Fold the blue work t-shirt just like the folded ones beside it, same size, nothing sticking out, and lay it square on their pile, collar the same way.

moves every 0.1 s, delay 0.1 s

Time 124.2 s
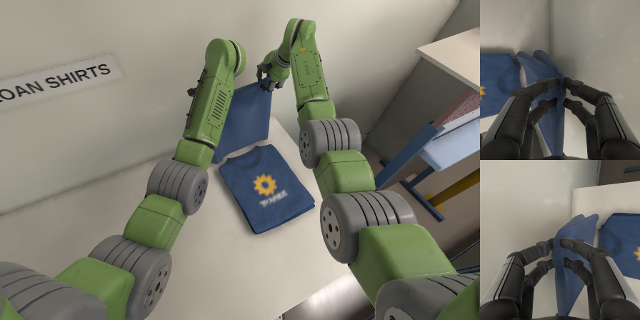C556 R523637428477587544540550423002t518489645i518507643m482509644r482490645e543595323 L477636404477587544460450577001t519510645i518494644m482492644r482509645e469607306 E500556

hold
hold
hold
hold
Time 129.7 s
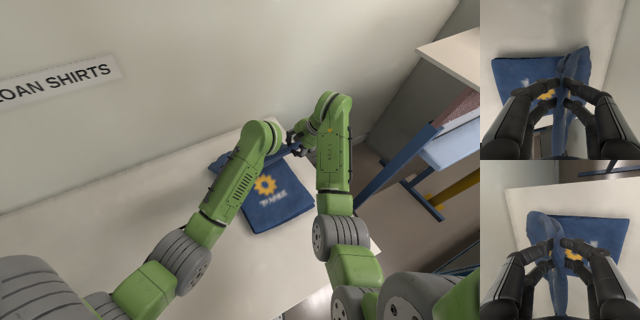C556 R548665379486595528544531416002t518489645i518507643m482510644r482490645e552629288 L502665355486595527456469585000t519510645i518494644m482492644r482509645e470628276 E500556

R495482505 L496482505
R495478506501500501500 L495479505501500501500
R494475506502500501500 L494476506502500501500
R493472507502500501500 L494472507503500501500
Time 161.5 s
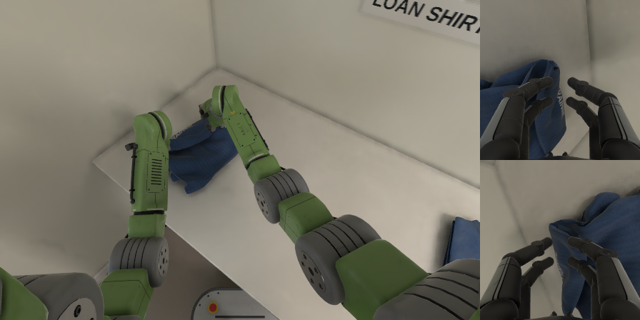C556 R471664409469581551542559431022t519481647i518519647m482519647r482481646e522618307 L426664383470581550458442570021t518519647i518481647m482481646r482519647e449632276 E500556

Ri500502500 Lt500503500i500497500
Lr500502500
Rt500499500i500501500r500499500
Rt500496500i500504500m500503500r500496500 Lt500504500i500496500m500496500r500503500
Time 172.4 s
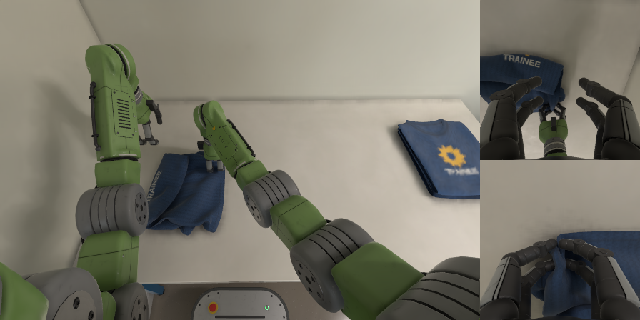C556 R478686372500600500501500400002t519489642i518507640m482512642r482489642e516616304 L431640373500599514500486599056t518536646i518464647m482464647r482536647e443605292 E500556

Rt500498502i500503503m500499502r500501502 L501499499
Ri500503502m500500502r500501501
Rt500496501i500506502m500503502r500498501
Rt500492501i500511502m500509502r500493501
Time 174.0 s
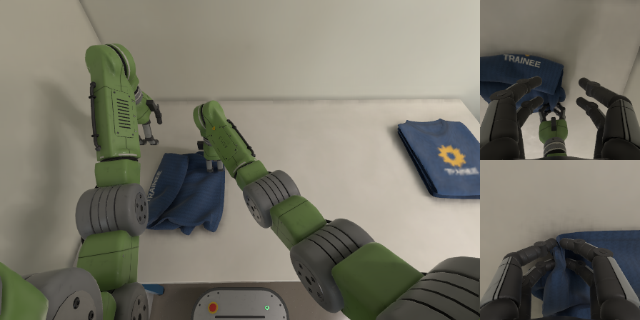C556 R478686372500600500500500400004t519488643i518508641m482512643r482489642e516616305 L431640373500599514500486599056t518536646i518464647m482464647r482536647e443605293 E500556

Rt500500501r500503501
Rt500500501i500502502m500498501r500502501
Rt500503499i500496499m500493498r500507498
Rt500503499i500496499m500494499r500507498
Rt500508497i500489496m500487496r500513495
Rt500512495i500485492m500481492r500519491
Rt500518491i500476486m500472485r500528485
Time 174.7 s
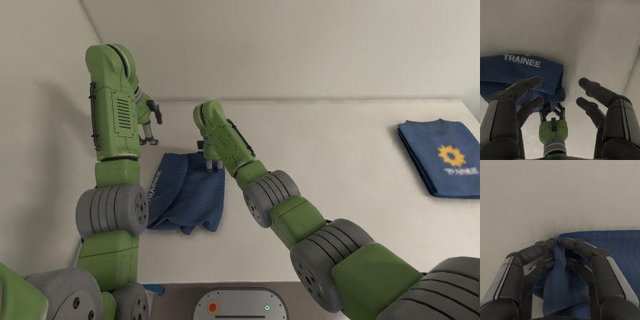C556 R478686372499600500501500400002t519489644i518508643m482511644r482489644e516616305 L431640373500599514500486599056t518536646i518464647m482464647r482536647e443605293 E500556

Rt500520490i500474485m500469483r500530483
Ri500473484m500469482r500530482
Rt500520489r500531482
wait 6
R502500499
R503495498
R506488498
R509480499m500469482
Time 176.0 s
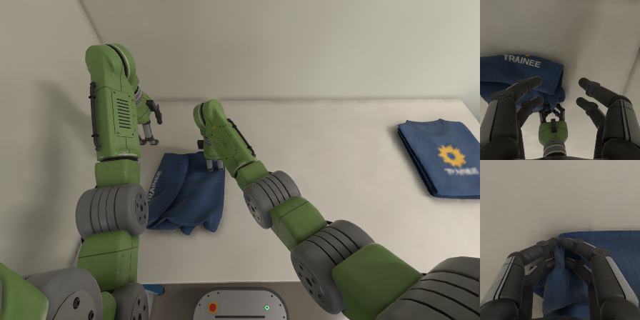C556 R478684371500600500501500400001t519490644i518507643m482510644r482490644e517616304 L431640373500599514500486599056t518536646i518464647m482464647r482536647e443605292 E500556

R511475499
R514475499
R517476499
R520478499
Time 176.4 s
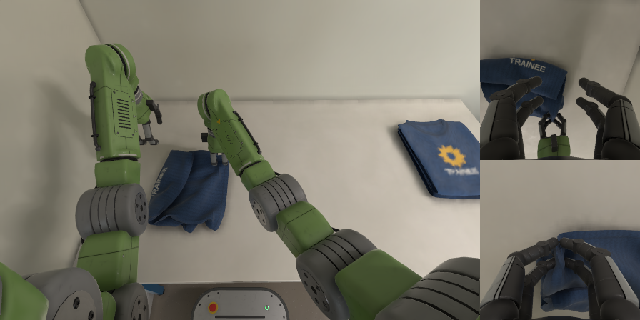C556 R483674371500600501500501400001t519490644i518507643m482510644r482490644e519616303 L431640373500599514500486599056t518536646i518464647m482464647r482536647e443605292 E500556

R523480500
R525482500
R522486499
R516491499
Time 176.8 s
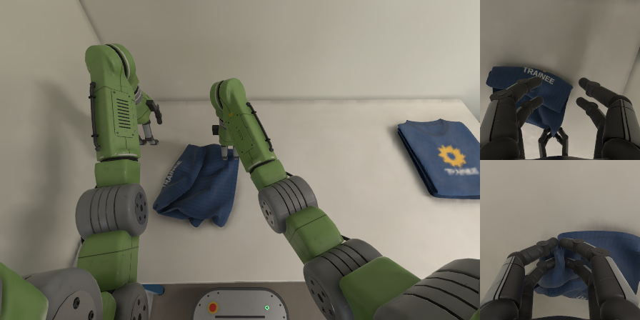C556 R494666371499600501500501400001t519490644i518507643m482510644r482490644e525616301 L431640373500599514500486599056t518536646i518464647m482464647r482536647e443605292 E500556

R510495499
hold
hold
hold
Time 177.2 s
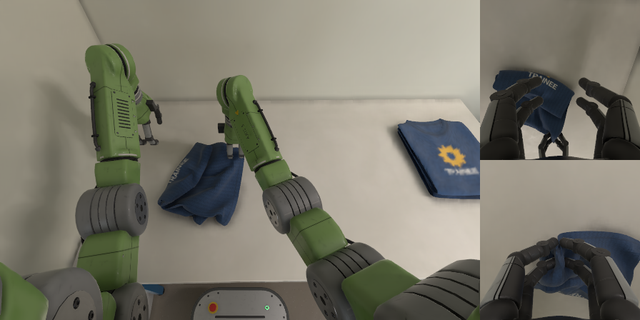C556 R496665372500600500500500400001t519490644i518507643m482510644r482490644e526616301 L431640373500599514500486599056t518536646i518464647m482464647r482536647e443605292 E500556

hold
hold
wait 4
R501497499
R500494498501500500500
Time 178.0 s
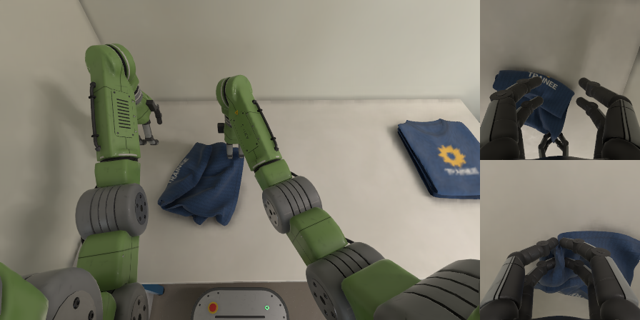C556 R496665372500600500500500400001t519490644i518507643m482510644r482490644e526616301 L431640373500599514500486599056t518536646i518464647m482464647r482536647e443605292 E500556

R498490497502500500500
R497486497503500500500
R496480497505500500500
R495476496506500500500
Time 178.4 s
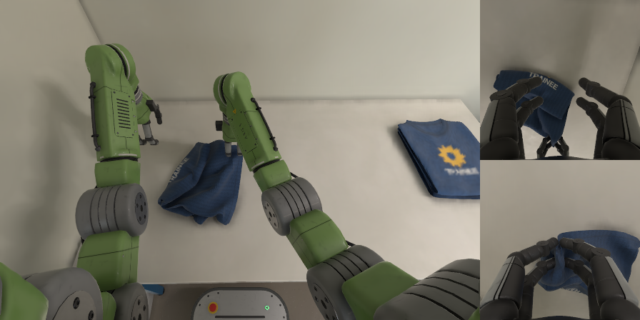C556 R494659371500600505500505400001t519490644i518507643m482510644r482490644e525615299 L431640373500599514500486599056t518536646i518464647m482464647r482536647e443605292 E500556

R494470495506500500500
R493466494507500500500i500473484
R493463494508500500500
R494461493509500500500
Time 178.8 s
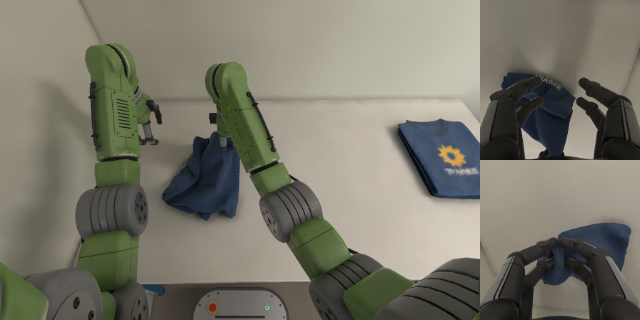C556 R492646370500599515500515401000t519490644i518507643m482510644r482489645e524613297 L431640373500599514500486599056t518536646i518464647m482464647r482536647e443605292 E500556

R496460493509500500500
R498460493509500500500
R499460493509500500500
R499459493510500500500
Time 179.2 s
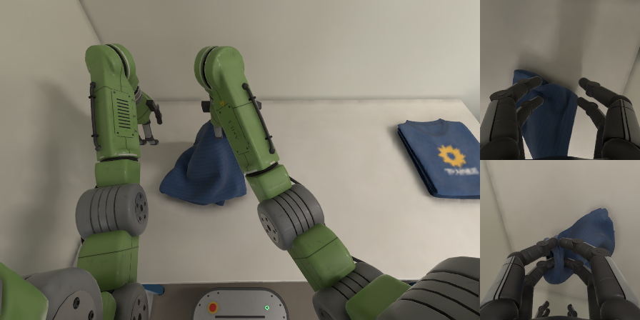C556 R490627367500595531500531405000t519490644i518506643m482510644r482489645e523608291 L431640373500599514500486599056t518536646i518464647m482464647r482536647e443605293 E500556

R499459493510500500500r500532481
R500459493510500500500
R500460492510500500500
R500460492510500500500
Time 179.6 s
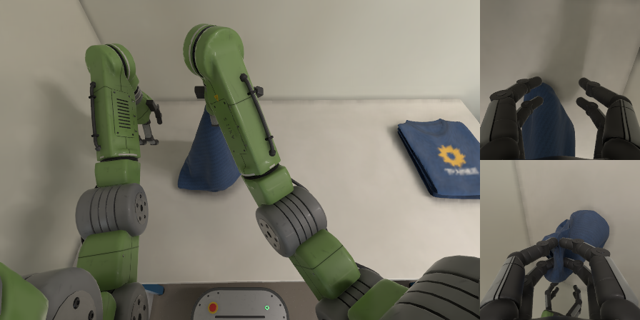C556 R489611365500590543500543410000t519490644i518506643m482509644r482489645e522605289 L431640373500599514500486599056t518536646i518464647m482464647r482536647e443605293 E500556

R500460493510500500500m500470482
R501460494510500500500
R502460494510500500500t499521489r500533480
R504460494510500500500
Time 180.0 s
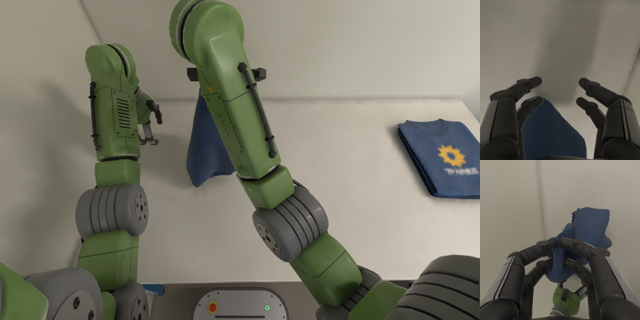C556 R489592363500581558501558419000t519490644i518506643m482509644r482488646e520598285 L431640373500599514500486599056t518536646i518464647m482464647r482536647e443605293 E500556

R506460494511500500500
R508461495511500500500i500473484
R510462495510500500500
R510465496509500501500
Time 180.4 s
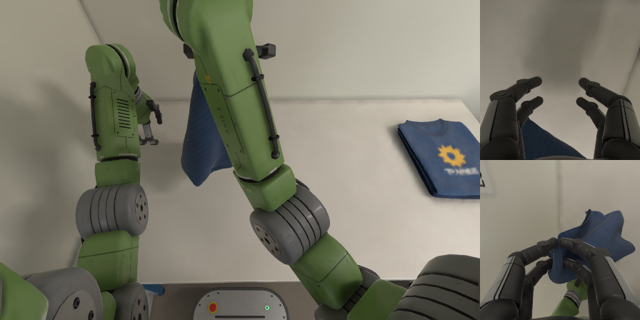C556 R491576362500573569501569427000t519490645i518506643m482508644r482488646e519595284 L431640373500599514500486599056t518536646i518464647m482464647r482536647e443605293 E500556

R510470496508500501500
R509474497507500500500t500521488r500534479e496497505 Le500499501
R508479497506500500500
R506484497504500500500
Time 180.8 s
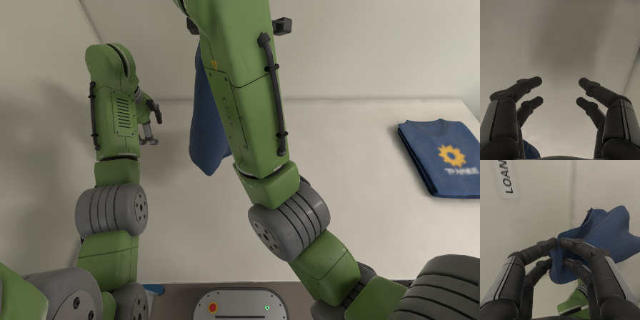C556 R495563361499564576501576436000t519490645i518506643m482508643r482488646e518591285 L431639373500599514500486599056t518536646i518464647m482464647r482536647e443604293 E500556

R505489498503500500500
R503493498
R502496498
R502498498501500500500
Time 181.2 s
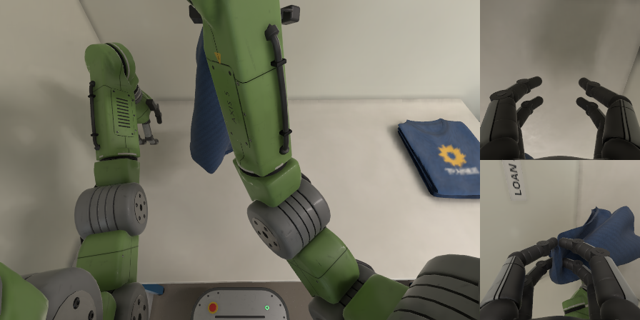C556 R496559361499562578501578438000t519490645i518506643m482508643r482488646e518590285 L431639373500599514500486599056t518536646i518464647m482464647r482536647e443604293 E500556

hold
hold
hold
hold
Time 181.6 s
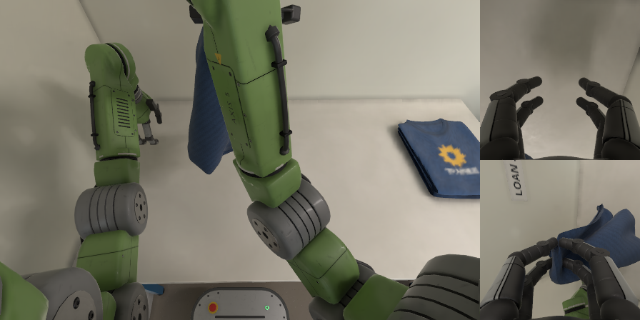C556 R496559361499562579501579438000t519490645i518506643m482508643r482488646e518590285 L431639373500599514500486599056t518536646i518464647m482464647r482536647e443604293 E500556

hold
hold
hold
hold
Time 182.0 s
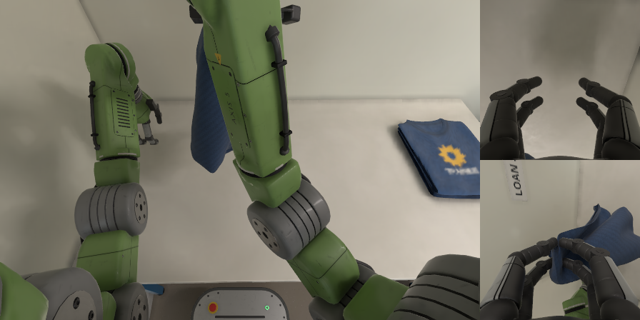C556 R496559361499562579501579438000t519490645i518506643m482508643r482488646e518590285 L431639373500599514500486599056t518536646i518464647m482464647r482536647e443604293 E500556

hold
hold
hold
hold
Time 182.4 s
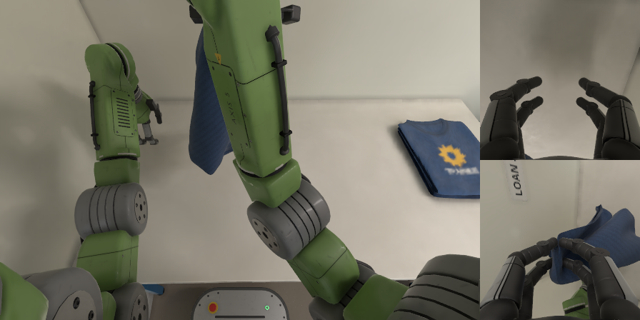C556 R496559361499562579501579438000t519490645i518506643m482508643r482488646e518590285 L431639373500599514500486599056t518536646i518464647m482464647r482536647e443604293 E500556

hold
hold
hold
hold
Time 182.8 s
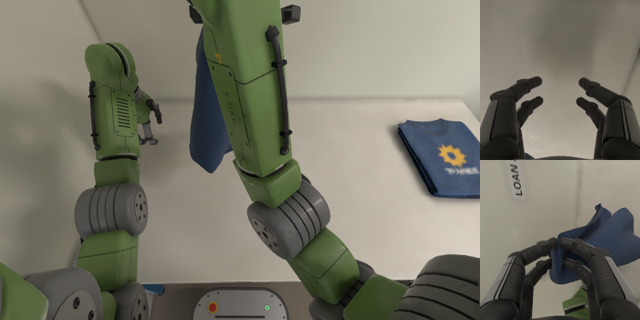C556 R496559361499562579501579438000t519490645i518506643m482508643r482488646e518590285 L431639373500599514500486599056t518536646i518464647m482464647r482536647e443604293 E500556

hold
hold
hold
hold
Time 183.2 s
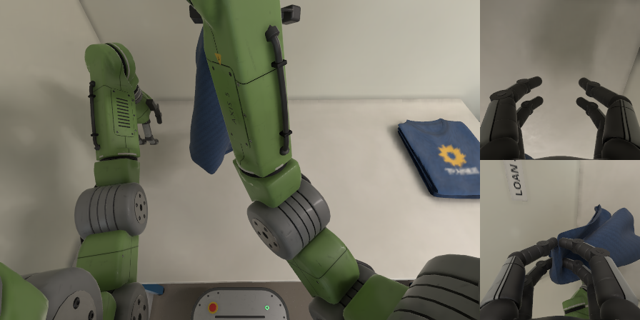C556 R496559361499562579501579438000t519490645i518506643m482508643r482488646e518590285 L431639373500599514500486599056t518536646i518464647m482464647r482536647e443604293 E500556

hold
hold
hold
hold
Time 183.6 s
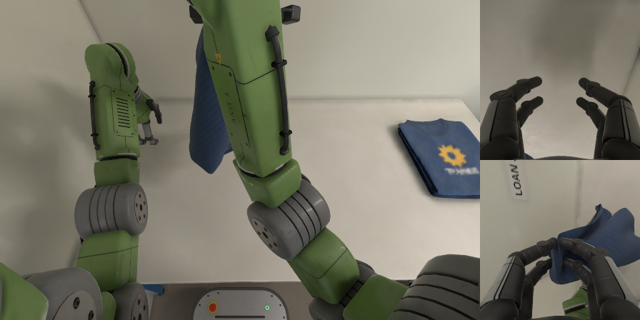C556 R496559361499562579501579438000t519490645i518506643m482508643r482488646e518590285 L431639373500599514500486599056t518536646i518464647m482464647r482536647e443604293 E500556

hold
R502500498 L502497499500500499500
R503500498500499501500 L503494498500500498500
R506501498500497501500 L505489498501501497500
R508502498500495500500 L508485498501501496500
R511504497500493500500 L511480497502501494500
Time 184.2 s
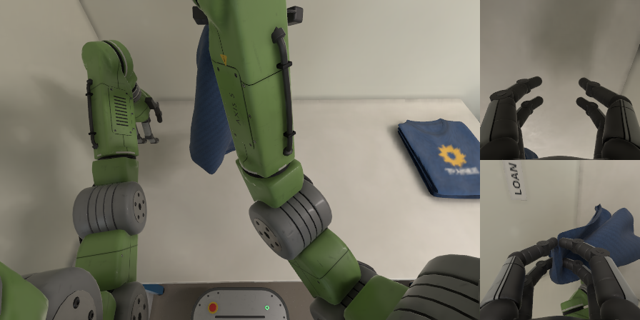C556 R498560361497562579502579438000t519490645i518506643m482508643r482488646e520591285 L433636373503599515500485599056t518536646i518464647m482464647r482536647e443602293 E500556

R513505497500492500500 L513476497502501492500
R515506497500491500500 L515474496502502491500
R516506497500490500500 L517473496502502490500
R516506497499490500500 L518475496501502489500
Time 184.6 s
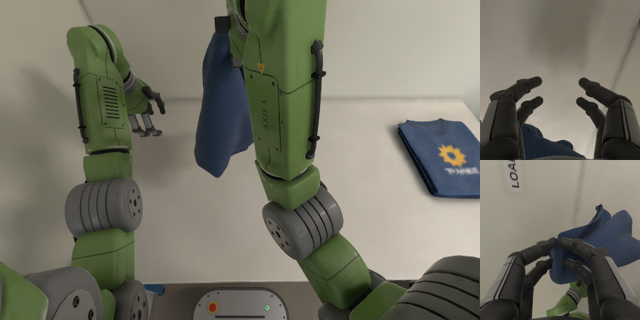C556 R502562360488562578509579439000t519490645i518506643m482508643r482488646e525594286 L438627372514598517500483598056t518536646i518464647m482464647r482536647e442599292 E500556

R516506497499490500500 L519475496501502488500
R515507497499490500500 L520476496501502488500
R515507497500490500500 L521478496501502489500
R515507497500490500500 L522479495500501488500
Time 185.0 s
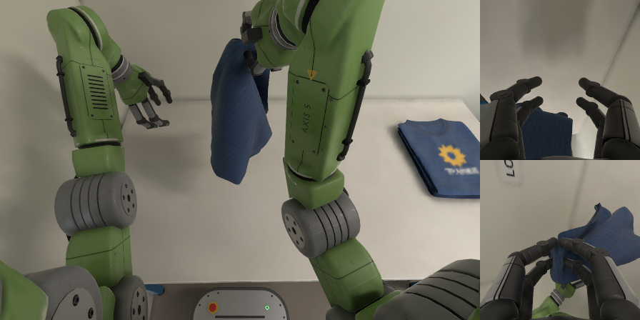C556 R508565359477563574519578440000t519490645i518506643m482508643r482488646e533598287 L446617371530593518500481598056t518536646i518464647m482464647r482536647e441594293 E500556

R516507497499490500500 L523479495500500487500
R516507497499490500500 L523481495500500487500
R515506497500490500500 L524482494500499487500
R515506497500490499500 L525483494499498487500
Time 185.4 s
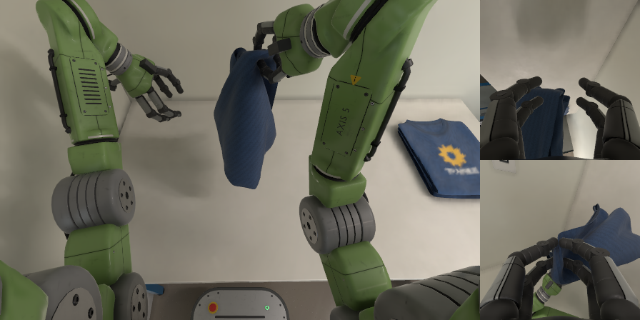C556 R514569359466563570528578443000t519490645i518506643m482508643r482488646e541601288 L456608370547586518497481598056t518536646i518464647m482464647r482536647e440594293 E500556

R515506497499490499500 L526484494499498486500
R514507498499490500500 L526485494499498486500
R513506498499491500500 L524487494499498488500
R511504498500493500500 L520490495499498490500
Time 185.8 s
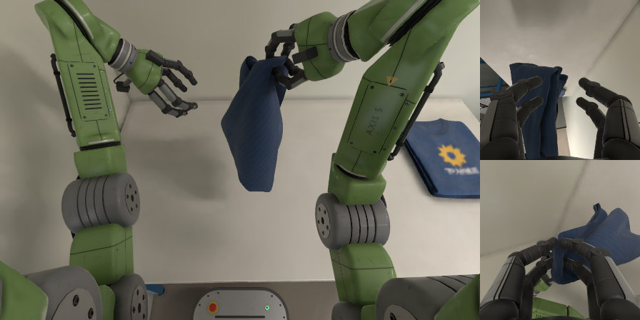C556 R520572358456564563537577448000t519490645i518506643m482508643r482488646e548603289 L468600368563576519490484598056t518536646i518464647m482464647r482536647e441599295 E500556

R508503498500494500500 L515493495500498491500
R505502498500496500500 L510495496500499494500
R503500498500498500500m500470483 L506497497500500496500
L502498498500500498500
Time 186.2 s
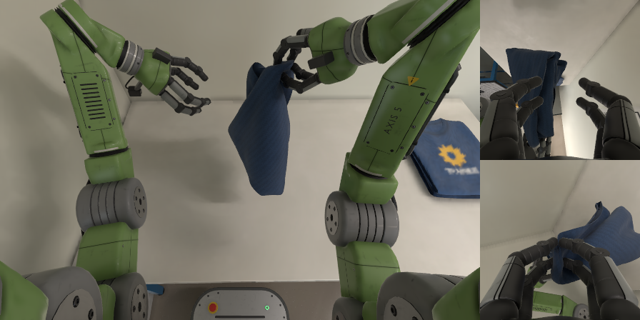C556 R523574357451564559541577451000t519490645i518506643m482508643r482488646e552604289 L475597366571568521485486598056t518536646i518464647m482464647r482536647e441606296 E500556

L500499499
Rm500470482
hold
hold
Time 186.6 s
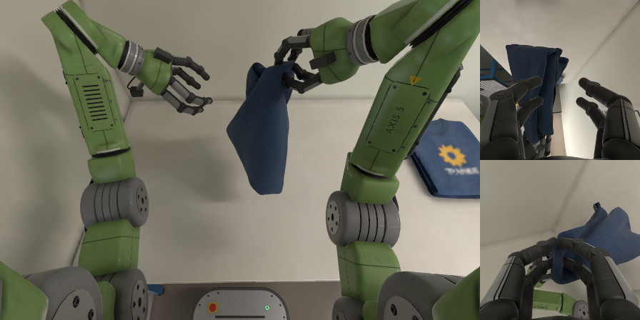C556 R524574357450564559541577451000t519490645i518506643m482508644r482488646e552604289 L476597366572566521485486598056t518536646i518464647m482464647r482536647e441608298 E500556

hold
hold
R499500499
hold
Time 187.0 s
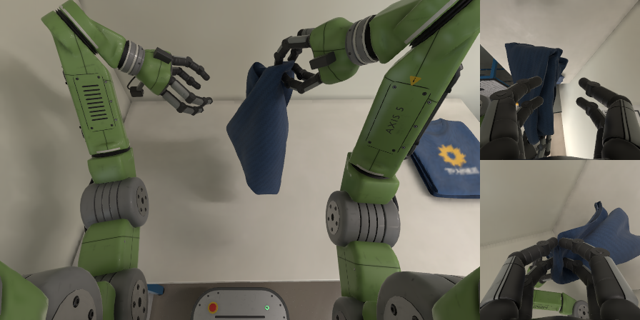C556 R524574357450564559541577451000t519490645i518506643m482508644r482488646e552604289 L476597366572566521485486598056t518536646i518464647m482464647r482536647e441608298 E500556

hold
hold
hold
hold
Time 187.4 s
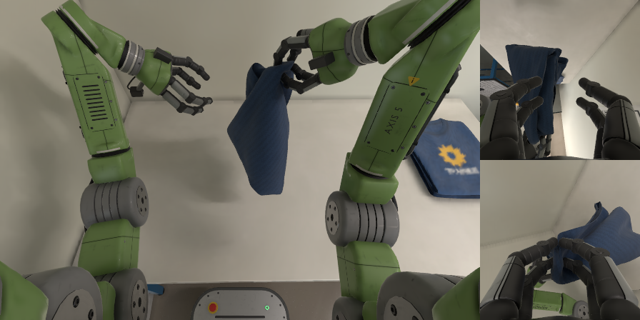C556 R523574357450564559541577451000t519490645i518506643m482508644r482488646e552604289 L476597366572566521485486598056t518536646i518464647m482464647r482536647e441608298 E500556

hold
hold
hold
hold
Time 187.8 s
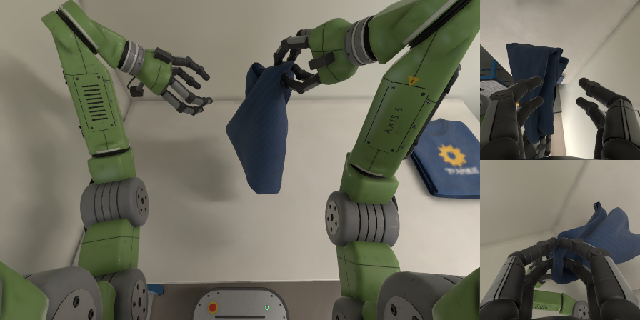C556 R523574357450564559541577451000t519490645i518506643m482508644r482488646e552604289 L476597366572566521485486598056t518536646i518464647m482464647r482536647e441608298 E500556

hold
hold
hold
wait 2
R500499499500498500500
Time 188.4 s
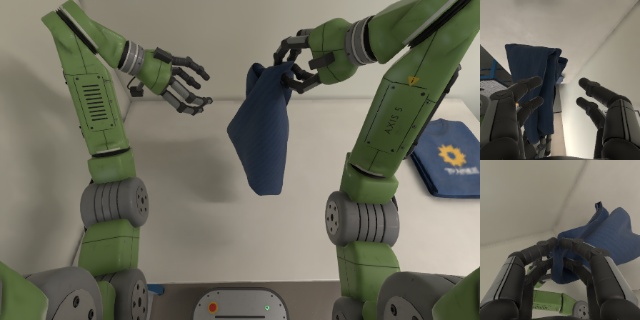C556 R523574357450564559541577451000t519490645i518506643m482508644r482488646e552604289 L476597366572566521485486598056t518536646i518464647m482464647r482536647e441608298 E500556

R500499499500497500500
R501500501500494500500
R501500502500492500500
R501500503500489500500
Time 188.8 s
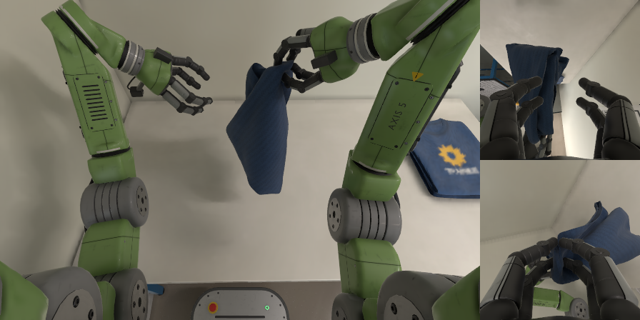C556 R523575358447564555545576454000t519490645i518506643m482508644r482488646e553603290 L476597366572566521485486598056t518536646i518464647m482464647r482536647e441608298 E500556

R501500504500487500500
R501500504500486500500
R501501504500485499500
R501501505500485499500
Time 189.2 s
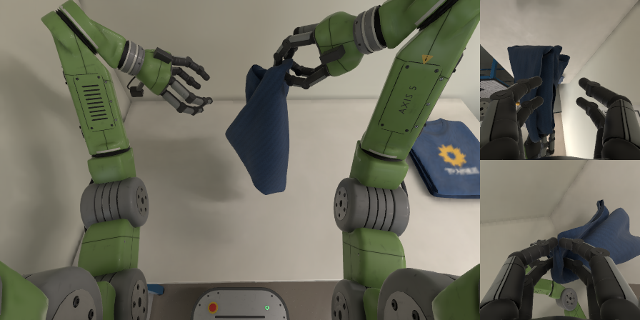C556 R523575360436565541555576464000t519490645i518506643m482508644r482488646e557599294 L476597366572566521485486598056t518536646i518464647m482464647r482536647e441608297 E500556

R501500505501486500500
R501500504501486500500
R501500505500485500500
R500500505500485499500
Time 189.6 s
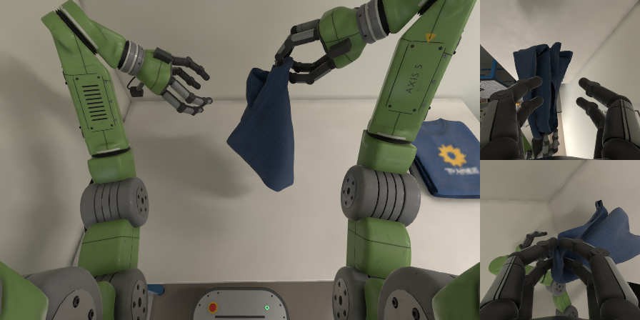C556 R523576362430566528561576476000t519490645i518506643m482509644r482488646e558595296 L476597366572566521485486598056t518536646i518464647m482464647r482536647e441608297 E500556

R500500504500486499500
R500501504500487500500
R500501504500487500500
R501500504500488499500
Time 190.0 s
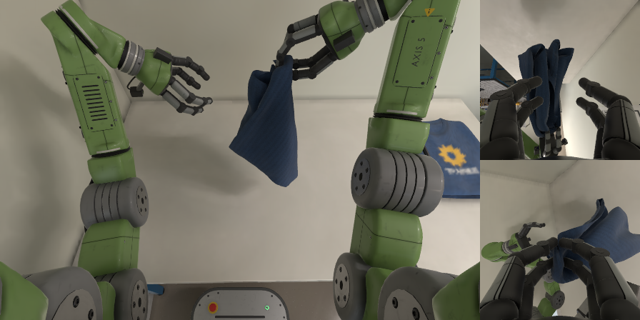C556 R523576365426566512565575489000t519490645i518506643m482509644r482488646e558583296 L476597366572566521485486598056t518536646i518464647m482464647r482536647e441608297 E500556

R500500503500491499500
R500500501501494500500
R500500500
R500500499500499500500
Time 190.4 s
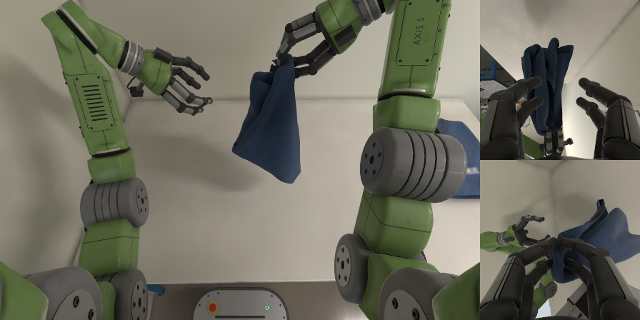C556 R523577366425567503567575498000t519490645i518506643m482509644r482489646e558572297 L476597366572566521485486598056t518536646i518464647m482464647r482536647e441608297 E500556

hold
R500499498
hold
hold
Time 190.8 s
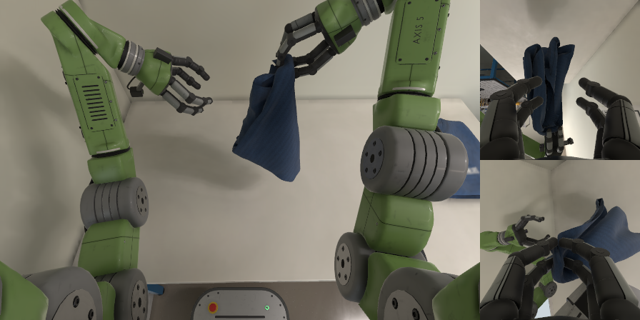C556 R523577366425567503567575498000t519490645i518506643m482509644r482489646e558572297 L476597366572566521485486598056t518536646i518464647m482464647r482536647e441608297 E500556

hold
hold
hold
hold
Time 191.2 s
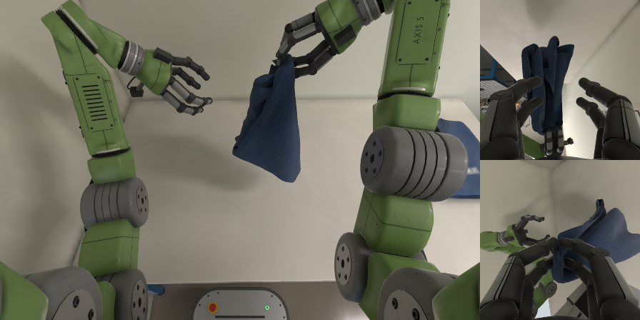C556 R523577366425567503567575498000t519490645i518506643m482509644r482489646e558572297 L476597366572566521485486598056t518536646i518464647m482464647r482536647e441608297 E500556

hold
hold
hold
hold
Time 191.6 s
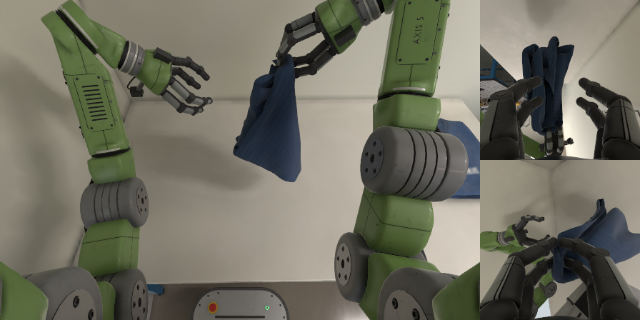C556 R523577366425567503567575498000t519490645i518506643m482509644r482489646e558572297 L476597366572566521485486598056t518536646i518464647m482464647r482536647e441608297 E500556

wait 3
L501498496499499500500
L503497493
L506495488498498499500
L508492484497497499500t500499500i500502500m500502500r500498500
L511490481496497499500i500501500m500501500r500499500
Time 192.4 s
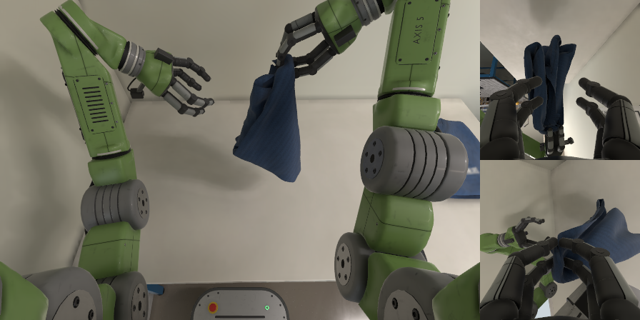C556 R523577366425567503567575498000t519490645i518506643m482509644r482489646e558572297 L477596363572566521483488598056t518536646i518464647m482464647r482536647e442608296 E500556

L515489479496496498500
L517490480496496498500
L517491483496497499500i500501500r500499500
L518492486496498499500t500496500i500506499m500506499r500493499
